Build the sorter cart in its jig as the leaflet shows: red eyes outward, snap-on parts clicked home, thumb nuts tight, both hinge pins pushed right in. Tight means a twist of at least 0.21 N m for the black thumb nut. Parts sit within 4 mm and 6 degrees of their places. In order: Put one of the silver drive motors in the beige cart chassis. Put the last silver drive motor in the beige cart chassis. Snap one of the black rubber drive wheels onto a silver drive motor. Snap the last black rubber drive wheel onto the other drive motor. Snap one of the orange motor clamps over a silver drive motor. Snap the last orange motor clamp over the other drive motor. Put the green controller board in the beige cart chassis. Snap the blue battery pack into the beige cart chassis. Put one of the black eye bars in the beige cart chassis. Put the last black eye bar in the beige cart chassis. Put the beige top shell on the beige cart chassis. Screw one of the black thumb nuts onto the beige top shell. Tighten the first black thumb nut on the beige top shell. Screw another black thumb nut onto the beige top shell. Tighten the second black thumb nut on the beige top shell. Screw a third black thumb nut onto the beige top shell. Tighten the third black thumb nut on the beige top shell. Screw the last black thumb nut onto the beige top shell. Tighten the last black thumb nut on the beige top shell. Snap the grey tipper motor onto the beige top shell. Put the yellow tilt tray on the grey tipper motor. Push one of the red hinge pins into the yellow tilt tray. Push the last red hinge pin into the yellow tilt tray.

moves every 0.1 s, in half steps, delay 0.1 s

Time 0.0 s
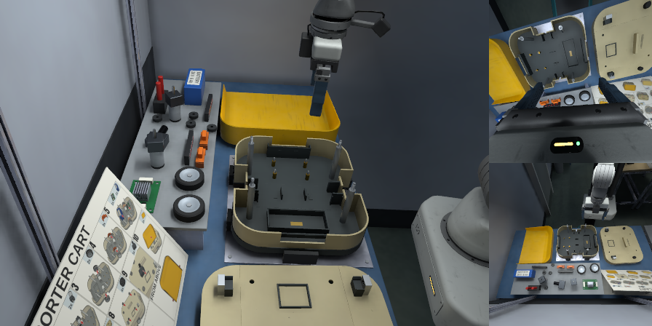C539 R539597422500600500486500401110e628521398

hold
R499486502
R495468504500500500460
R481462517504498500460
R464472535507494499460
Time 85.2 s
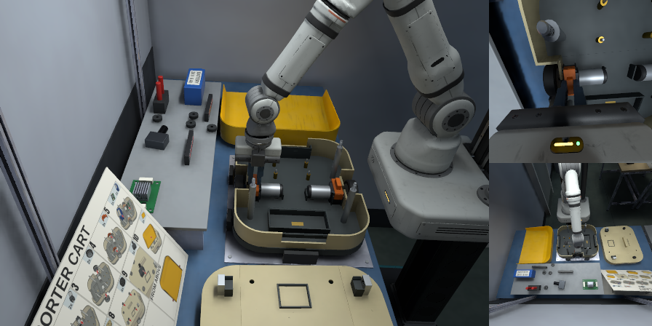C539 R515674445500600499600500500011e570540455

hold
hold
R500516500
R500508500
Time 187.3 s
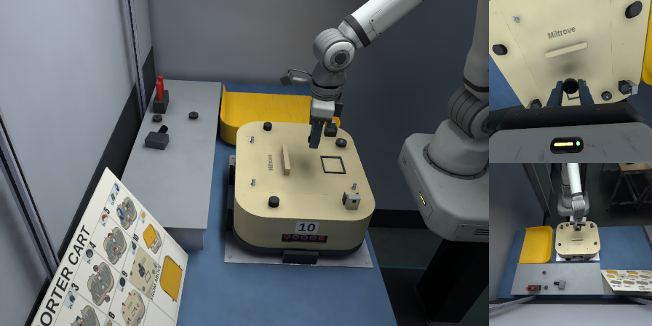C539 R551639443500600501510499599028e624525459

R590498424499462497500
R576514437500474500500
R556528453498486499500
R531536474
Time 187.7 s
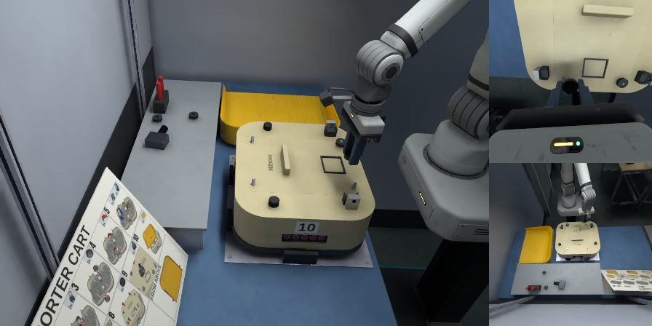C539 R569639428499600501484499599028e636522458

R510536490
R501524498500500500500
hold
hold
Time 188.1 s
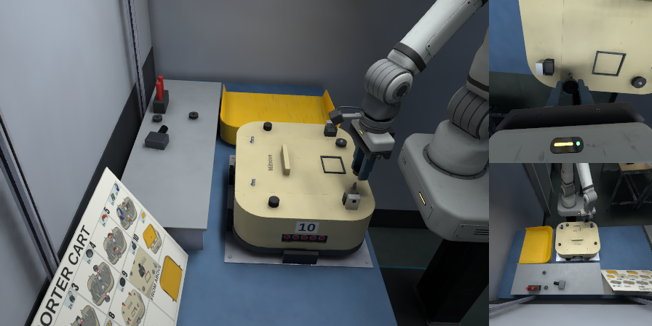C539 R573645425500600500482500598028e634523456

hold
R500508500
R500518500
R500528500
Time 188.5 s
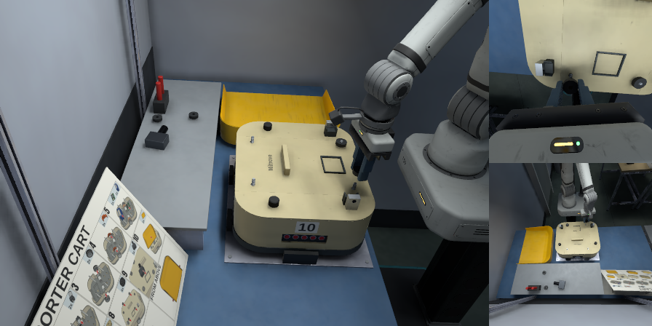C539 R573646425500600500482500598028e633523455

R500534500
R502532501
R500526500
R500516500
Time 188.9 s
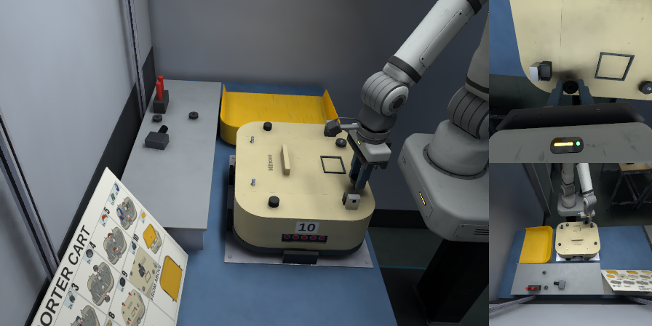C539 R574652425500600501482499598028e629524453

R500510500498500499500
hold
hold
hold
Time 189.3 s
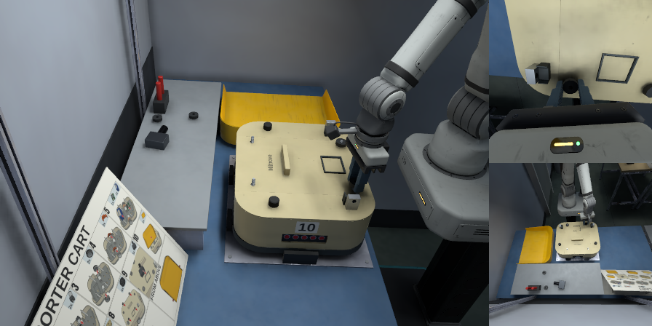C539 R574654425500600500482500598028e627525452

hold
R500506500
R500512500500508500500
R498512499500548500500
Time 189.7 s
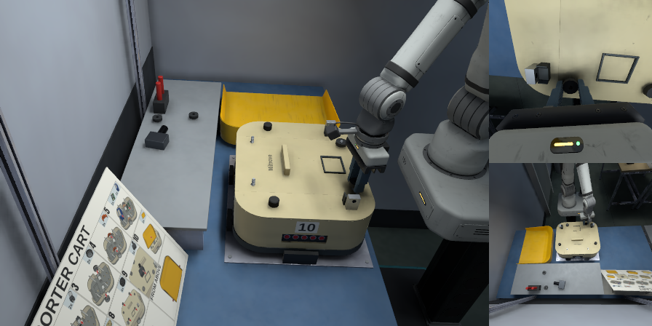C539 R574655425500600500482500598028e627525452

R499508497500594500500
R499508497500618500500
R499508497500624500500
R501508498500624500500
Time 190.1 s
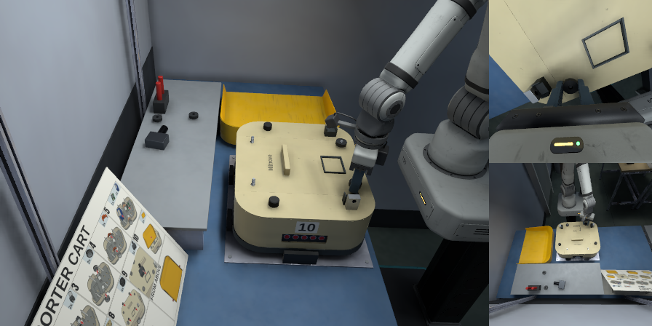C539 R573655425500600500546500589028e626525452

R501508498500626500500
R501506498500626500500
R501506498500624500500
R501506498500624500500
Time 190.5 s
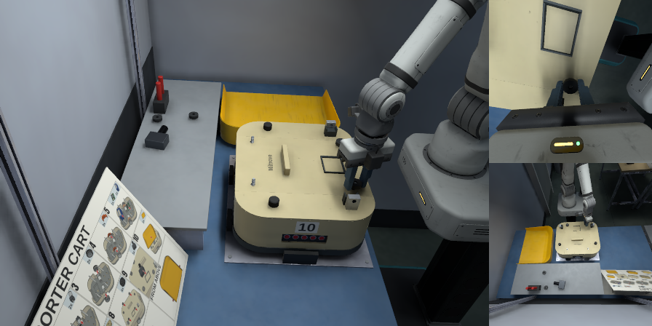C539 R573655425500600500598499520028e626525452

R501506498500624500500
R501506498499626502500
R501506498500626500500
R501506498500624500500
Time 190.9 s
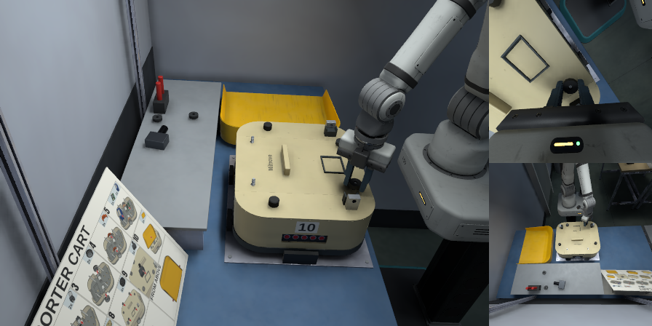C539 R573655425500600500577500436028e626525452

R501506498500624500500
R501506498500626500500
R501506498500626500500
R501506498500624500500
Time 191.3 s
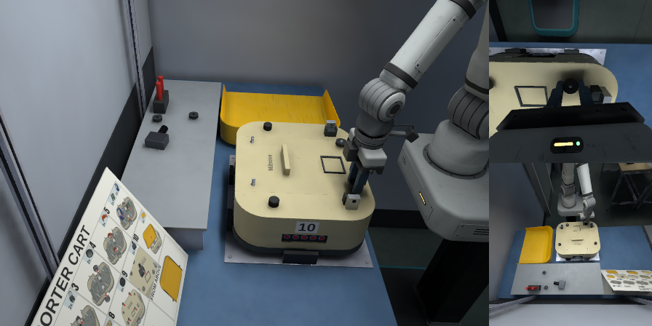C539 R573655425500600500499500400028e626525452

R501506498500624500500
R501506498500624500500
R501506498500624500500
R501506498500626500500
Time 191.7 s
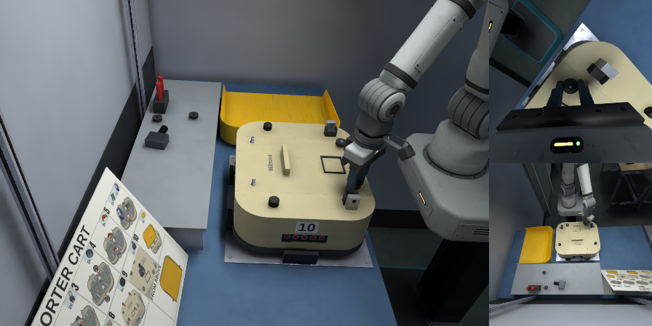C539 R573655425500600500422501437028e626525452

R501506498499626502500
R501506498499624502500
R501506498500624500500
R501506498500626500500
